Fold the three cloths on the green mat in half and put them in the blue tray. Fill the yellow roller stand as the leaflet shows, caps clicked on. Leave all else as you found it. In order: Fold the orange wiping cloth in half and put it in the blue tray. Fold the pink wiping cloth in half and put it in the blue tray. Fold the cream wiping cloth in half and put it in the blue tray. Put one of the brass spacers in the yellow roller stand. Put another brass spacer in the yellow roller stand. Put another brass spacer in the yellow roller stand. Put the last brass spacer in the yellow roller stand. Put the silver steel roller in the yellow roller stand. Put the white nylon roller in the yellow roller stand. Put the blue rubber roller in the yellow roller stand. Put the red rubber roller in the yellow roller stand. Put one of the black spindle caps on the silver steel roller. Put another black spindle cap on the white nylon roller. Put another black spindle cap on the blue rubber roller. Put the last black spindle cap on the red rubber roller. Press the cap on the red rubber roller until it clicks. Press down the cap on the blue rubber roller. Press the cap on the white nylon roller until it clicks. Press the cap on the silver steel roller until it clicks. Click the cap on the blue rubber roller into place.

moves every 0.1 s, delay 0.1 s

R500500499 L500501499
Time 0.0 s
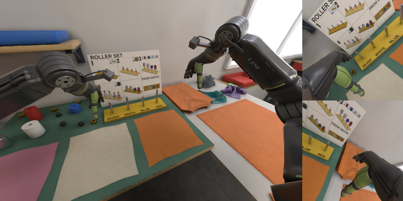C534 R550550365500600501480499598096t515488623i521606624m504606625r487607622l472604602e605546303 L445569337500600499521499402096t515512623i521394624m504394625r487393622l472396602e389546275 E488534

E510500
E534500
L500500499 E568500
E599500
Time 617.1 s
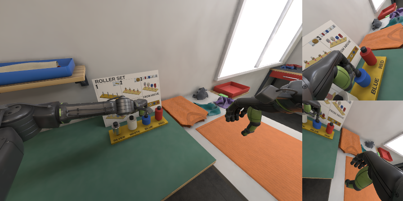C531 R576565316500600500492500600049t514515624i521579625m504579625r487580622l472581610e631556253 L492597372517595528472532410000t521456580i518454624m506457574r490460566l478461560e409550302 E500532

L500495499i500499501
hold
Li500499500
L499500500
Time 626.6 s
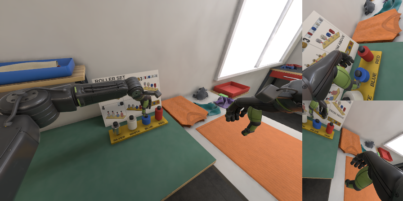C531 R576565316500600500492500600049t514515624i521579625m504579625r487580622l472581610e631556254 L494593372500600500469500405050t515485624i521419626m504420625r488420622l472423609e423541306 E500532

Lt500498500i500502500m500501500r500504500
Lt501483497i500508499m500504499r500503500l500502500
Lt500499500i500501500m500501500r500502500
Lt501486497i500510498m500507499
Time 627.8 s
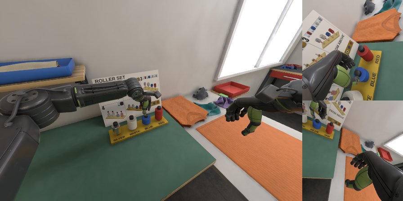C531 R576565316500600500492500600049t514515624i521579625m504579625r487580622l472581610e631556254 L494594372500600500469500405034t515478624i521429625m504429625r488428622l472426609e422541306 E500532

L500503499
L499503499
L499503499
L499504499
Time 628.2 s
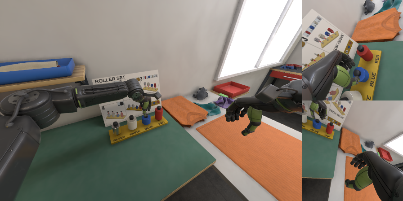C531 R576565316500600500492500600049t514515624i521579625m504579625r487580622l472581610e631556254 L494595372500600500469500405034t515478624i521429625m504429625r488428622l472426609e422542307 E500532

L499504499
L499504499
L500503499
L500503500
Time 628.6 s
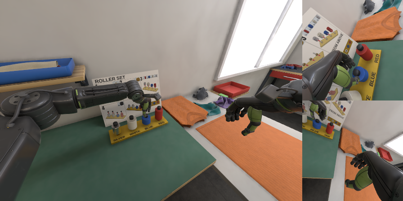C531 R576565316500600500492500600049t514515624i521579625m504579625r487580622l472581610e631556254 L494597372500600500469500405034t515478624i521429625m504429625r488428622l472426609e422543307 E500532

L500504500
L499504499
L499504499
L499504499
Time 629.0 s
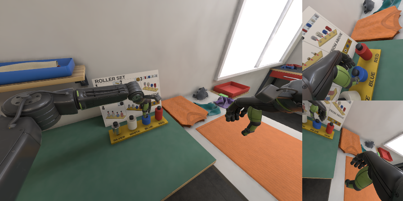C531 R576565316500600500492500600049t514515624i521579625m504579625r487580622l472581610e631556254 L494598372500600500469500405034t515478624i521429625m504429625r488428622l472426609e422544307 E500532

L500505499
L500506499e501498500
L499506499e500499500
L499504499
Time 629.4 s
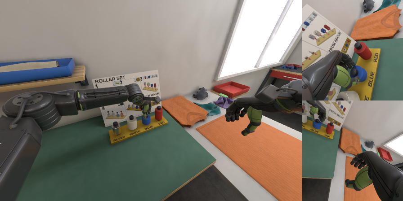C531 R576565316500600500492500600049t514515624i521579625m504579625r487580622l472581610e631556253 L494601372500600500469500405034t515478624i521429625m504429625r488428622l472426609e422544307 E500532

L499503499
hold
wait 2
Lt500495500i500505500m500504500r500505500l500505500
hold
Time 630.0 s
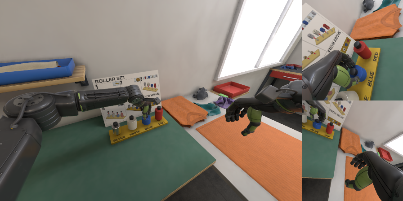C531 R576565316500600500492500600049t514515624i521579625m504579625r487580622l472581610e631556253 L494602372500600500469500405034t515478624i521429625m504429625r488428622l472426609e422544307 E500532

Lt500495500i500505500m500504500r500505500l500505500
Lt500496500i500505500m500504500r500505500l501505500
Lt500496500i500505500m500504500r500505500l501505500
Lt499496500i500505500m500504500r500505500l500505500
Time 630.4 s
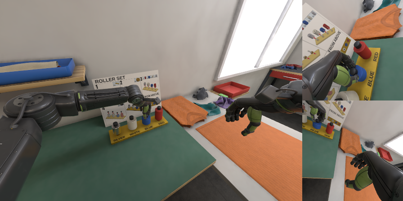C531 R576565316500600500492500600049t514515624i521579625m504579625r487580622l472581610e631556253 L494602372500600500469500405021t516472624i521436625m504434625r488435622l472433609e422544307 E500532

Lt499496500i500505500m500504500r500505500l500505500
L500501499t500498499i500502499m500499500r500504500l500504500
Lt500497499m500500499
hold
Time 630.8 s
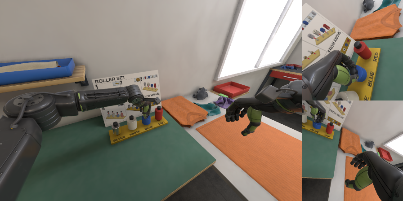C531 R576565316500600500492500600049t514515624i521579625m504579625r487580622l472581610e631556253 L494602372500600500469500405019t515470624i521438625m504435625r488441622l472439609e423544307 E500532

Lt501496499i500503500m500502500r500502500l500502500
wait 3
L499500499
hold
L500499499
L500498499
L499497499
L499497499
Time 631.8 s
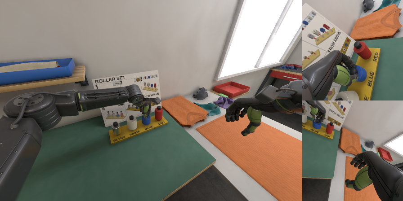C531 R576565316500600500492500600049t514515624i521579625m504579625r487580622l472581610e631556253 L494601372500600499469499405018t516470624i521438626m504436626r488443622l472441609e422544307 E500532

hold
L500498499
hold
hold
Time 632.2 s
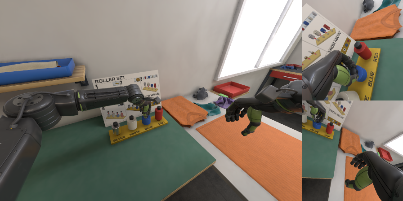C531 R576565316500600500492500600049t514515624i521579625m504579625r487580622l472581610e631556253 L494601372500600500469500405018t516470624i521438626m504435626r488443622l472441609e423544307 E500532

L499499499
hold
Lt500498500i500502499
Lt500499500i500501500m500501500
Lt500501500i500499500m500499500r500499500l500499500
Lt500503500i500497500m500496500r500496500l500496500
Lt500505500i500495500m500494500r500494500l500494500
Lt500507500i500490500m500494500r500490500l499487500
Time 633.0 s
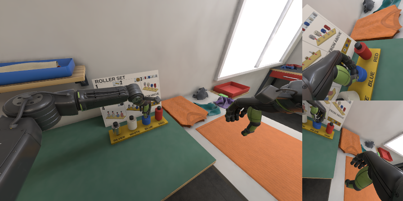C531 R576565316500600500492500600049t514515624i521579625m504579625r487580622l472581610e631556253 L494600372500600500469500405022t516472624i521436626m504433626r488441622l472439609e422544307 E500532

Lt499505500i500493500r500489500l500490500
Ll501492500
Ll501497500
hold
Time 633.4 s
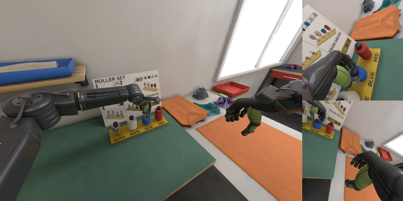C531 R576565316500600500492500600049t514515624i521579625m504579625r487580622l472581610e631556253 L494600372500600500469500405034t515477624i522428626m504428626r488429622l473427609e422544307 E500532

Lm500501500
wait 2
Rt501496500i500503500m500503500r500503500l500504499 L499496499t500501500m500499500r500499500l500499500
Rt501494500i500506500m500506500r500506500l500506500 L499491499t500502500i499499500m500498500r500498500l500498500
Rt500492500i500508500m500508500r500508500l501505500 L499486500r500498500
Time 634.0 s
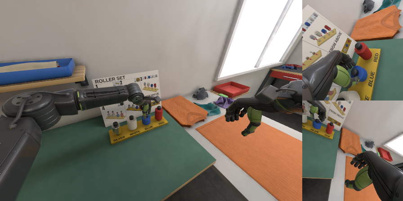C531 R576565316500600500492500600055t515512624i521582625m504582625r487583622l472585609e631556253 L494598372500600500469500405036t515479624i521428626m504428626r488428622l473425609e422543307 E500532

Rt500495500i500504500m500505500r500504500l500503500 L500484499t500505500i500495500m500495500r500495500l500495500
Rt500489500i500511500m500511500r500511500l500510497 L502483493500499500500t500505500i500495500m500495500r500495500l500495500
Rt500495500i500505500m500505500r500505500l500505499 L502483487i500496499r500496500
Rt500486500i500514500m500514500r500512500l500512495 L503482479500498500500t500507500i500493499m500493499r500493500l500494500e496484494
